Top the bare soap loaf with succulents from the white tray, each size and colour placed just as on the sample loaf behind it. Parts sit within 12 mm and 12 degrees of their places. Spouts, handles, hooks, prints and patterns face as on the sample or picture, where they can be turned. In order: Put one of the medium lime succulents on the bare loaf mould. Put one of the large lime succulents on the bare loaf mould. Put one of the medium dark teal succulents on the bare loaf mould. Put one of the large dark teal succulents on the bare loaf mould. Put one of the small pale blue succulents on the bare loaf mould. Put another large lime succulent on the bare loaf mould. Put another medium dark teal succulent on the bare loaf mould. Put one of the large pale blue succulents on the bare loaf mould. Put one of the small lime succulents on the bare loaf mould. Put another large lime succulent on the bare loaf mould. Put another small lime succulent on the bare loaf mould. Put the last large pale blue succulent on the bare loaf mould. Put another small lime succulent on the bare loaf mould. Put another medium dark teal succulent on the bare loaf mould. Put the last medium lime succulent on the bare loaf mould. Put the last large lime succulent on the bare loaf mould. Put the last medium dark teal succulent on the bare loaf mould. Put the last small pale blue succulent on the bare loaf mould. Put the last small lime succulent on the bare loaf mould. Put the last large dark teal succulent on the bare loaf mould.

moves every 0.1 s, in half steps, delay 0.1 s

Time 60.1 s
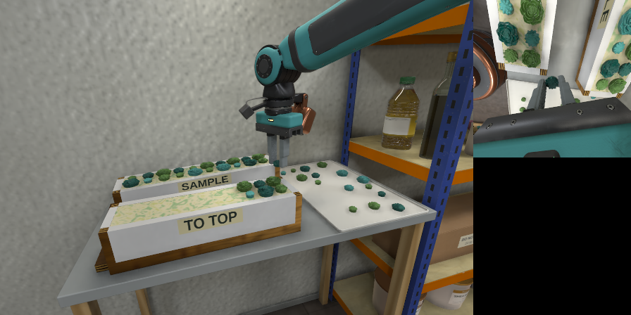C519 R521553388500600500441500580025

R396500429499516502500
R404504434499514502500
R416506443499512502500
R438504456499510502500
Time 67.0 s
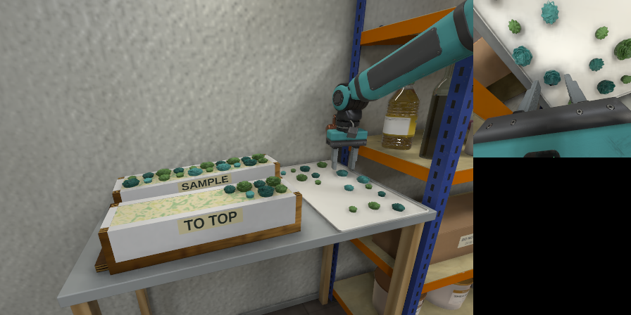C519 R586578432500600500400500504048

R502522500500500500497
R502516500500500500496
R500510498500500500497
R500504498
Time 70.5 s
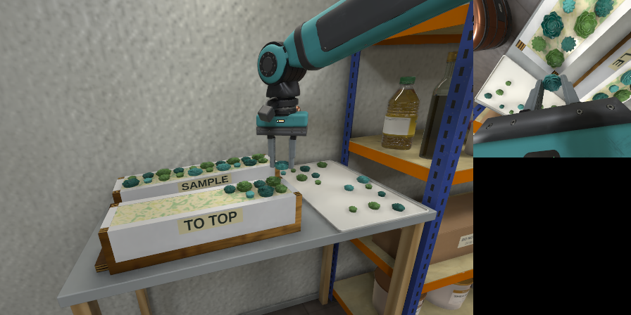C519 R523553382501600501406501533034

R400500416498514501500
R406502422500512500500
R418506431498510501500
R439506449499508503500
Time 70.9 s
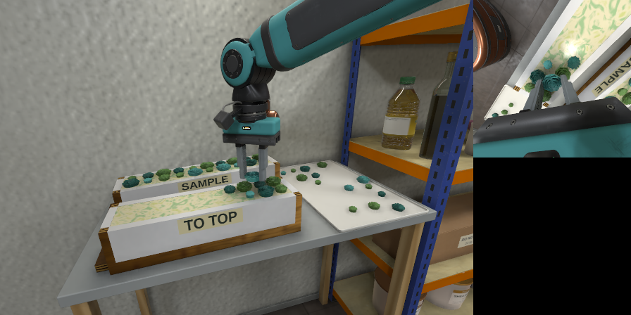C519 R504553367501600500409501542034

R462506467499506503500
R483500484
R494498492
hold
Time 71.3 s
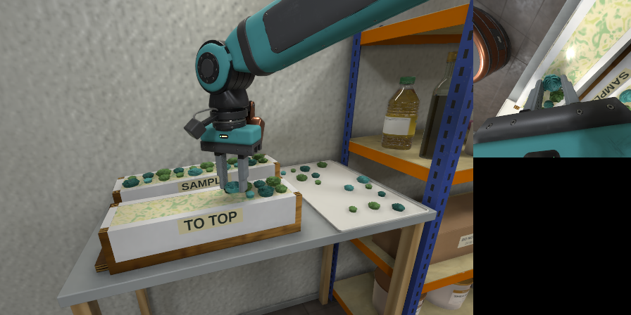C519 R495555360500600500411500545034

hold
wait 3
R504498500
hold
hold
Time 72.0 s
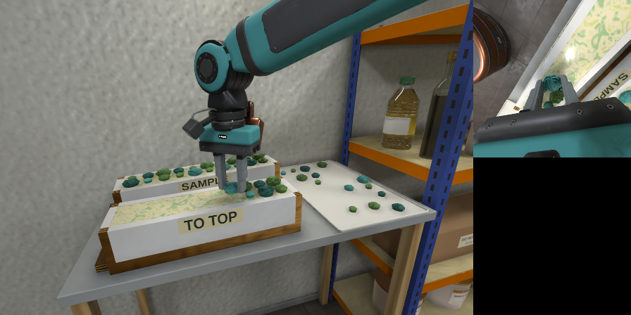C519 R495554359500600500411500545034

R504496498
hold
hold
R502508499
R502518499
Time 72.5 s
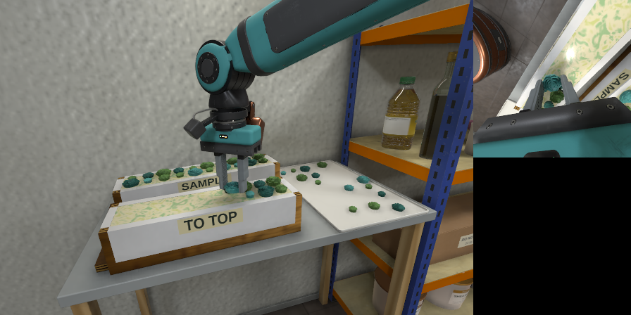C519 R495555360500600500411500545034

R502524499
R502520499
R502514499
R502510499500500500508
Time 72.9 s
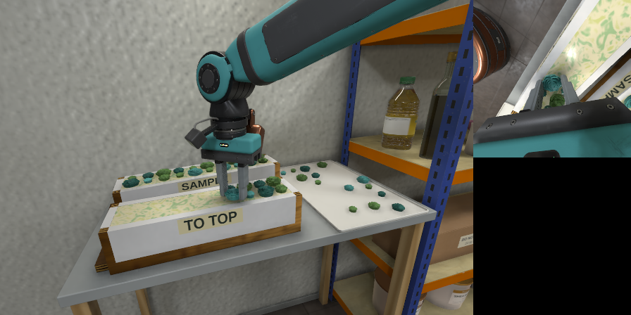C519 R495559360500600500411500545034

R502506499
hold
hold
hold
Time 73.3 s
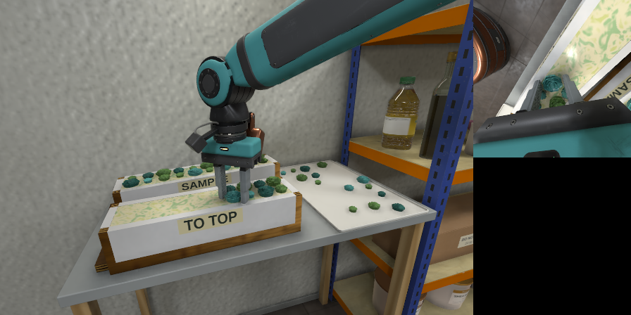C519 R495560360500600500411500545042

R502486499
R504474498
R506454499
R513444500500500500490
R528450506
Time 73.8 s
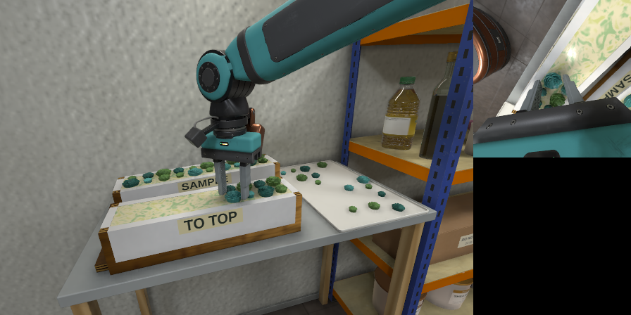C519 R496557360500600500411500545042

R547466510500502500500
R573484517
R594494522500504500500
R612500525500504500500
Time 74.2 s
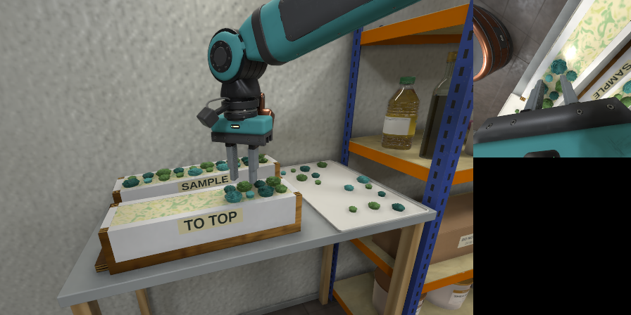C519 R503550361500600500411500546032

R620504527500504500500
R623506527502504499500
R622508527502504499500
R615522526502504499500
